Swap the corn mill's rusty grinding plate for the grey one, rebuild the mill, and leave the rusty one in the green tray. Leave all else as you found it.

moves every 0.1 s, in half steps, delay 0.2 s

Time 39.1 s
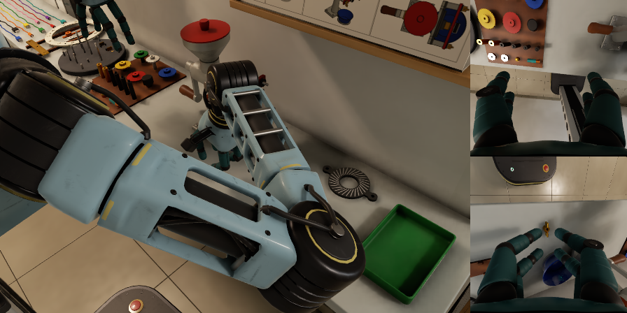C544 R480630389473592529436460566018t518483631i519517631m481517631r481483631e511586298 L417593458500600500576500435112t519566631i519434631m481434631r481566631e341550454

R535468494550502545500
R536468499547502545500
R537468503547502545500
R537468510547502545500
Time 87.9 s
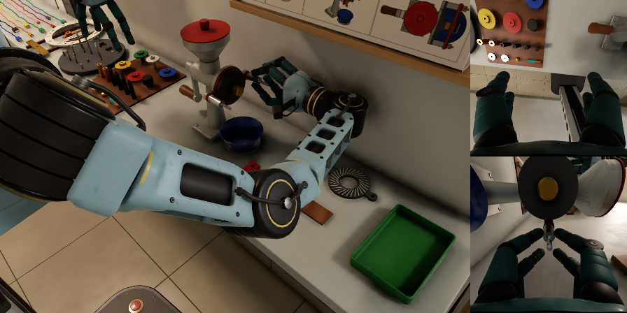C544 R506611430431500572500400500014t519486631i519516631m481514631r481487631e499599330 L417593458500600500576500435112t519566631i519434631m481434631r481566631e341550454

Rm500495500r500505500
Rm500495500r500505500
Rm500495500r500505500
Rt500504498i500495499m500496498r500504498
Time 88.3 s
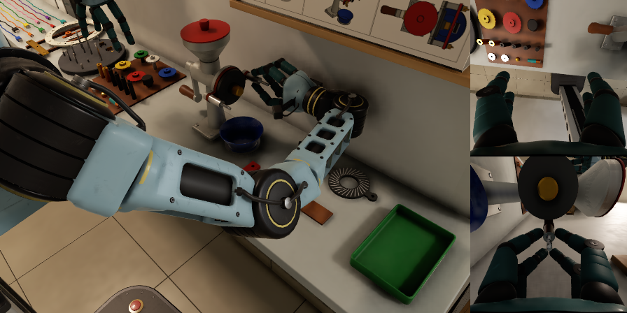C544 R507611430431500572500400500016t519485631i519517631m481509631r481491631e499599330 L417593458500600500576500435112t519566631i519434631m481434631r481566631e341550454

Rt500508497i500491497m500492495r500508495
Rt500508497i500489496m500490494r500510494
Rt500508497i500489496r500510495
Rt500507498
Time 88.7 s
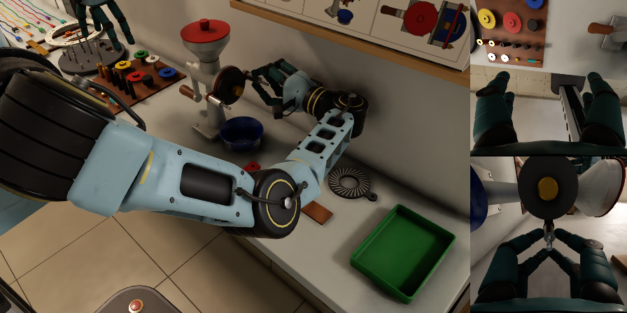C544 R507611430431500572500400500012t519487630i519515630m481506630r481494630e499599330 L417593458500600500576500435112t519566631i519434631m481434631r481566631e341550454

hold
hold
R506498488
R515498479
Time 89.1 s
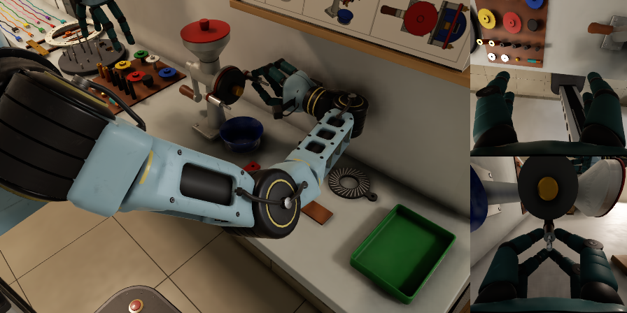C544 R506611430431500572500400500011t519487631i519515630m481506630r481494630e499599330 L417593458500600500576500435112t519566631i519434631m481434631r481566631e341550454

R527498469
R534498461
R539500455
R541500454
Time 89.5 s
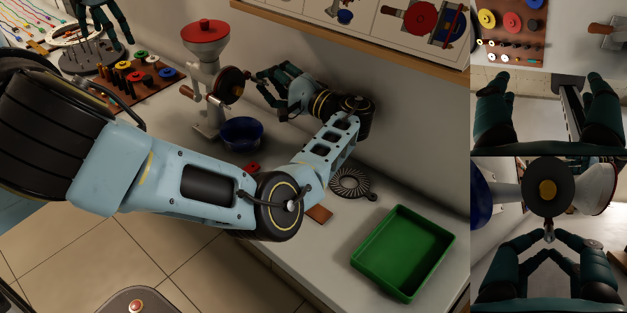C544 R510611427431500572500400500011t519487631i519515630m481506630r481494630e500599328 L417593458500600500576500435112t519566631i519434631m481434631r481566631e341550454

R539500452495500494500e513492483
R537500451489500488500
R527506456479500481500
R518514457471500474500
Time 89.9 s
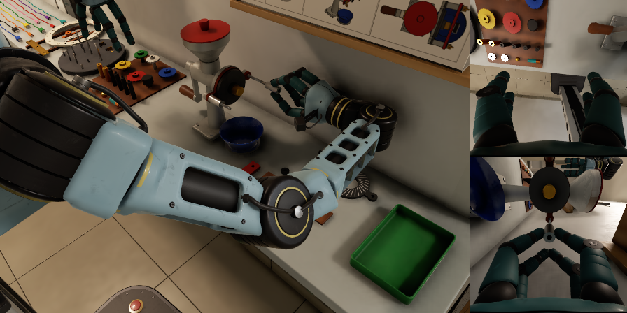C544 R517612419431502572498400501011t519487631i519515630m481506630r481494630e502598325 L417593458500600500576500435112t519566631i519434631m481434631r481566631e341550454

R514522461468500469500
R510526463467500467500
R507530465467500467500
R505534466467500467500
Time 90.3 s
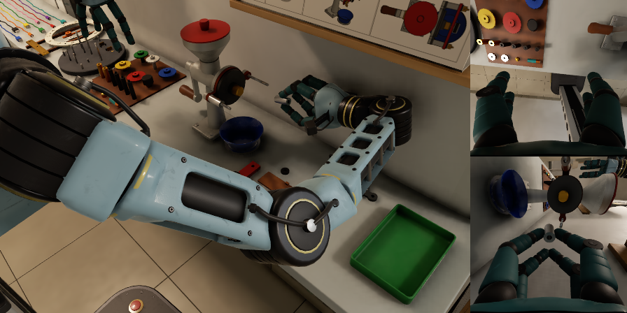C544 R521615412433525570482403518011t519487631i519515630m481506630r481494630e506595317 L417593458500600500576500435112t519566631i519434631m481434631r481566631e341550454

R504538468465500469500
R504540468465500469500
R504540468465500469500
R504540468467500467500
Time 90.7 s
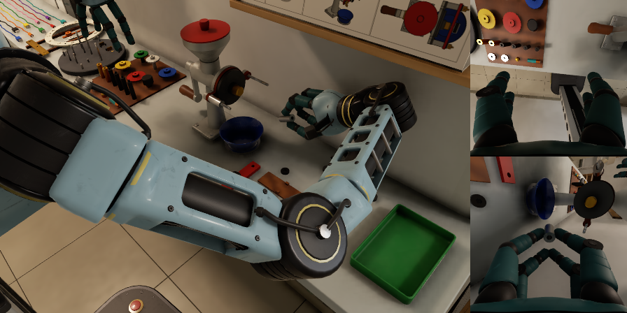C544 R522622406441552562464414537011t519487631i519515630m481506630r481494630e509592310 L417593458500600500576500435112t519566631i519434631m481434631r481566631e341550454

R504538468467500467500
R504536468467500467500
R504532468465500469500
R504528468465500469500
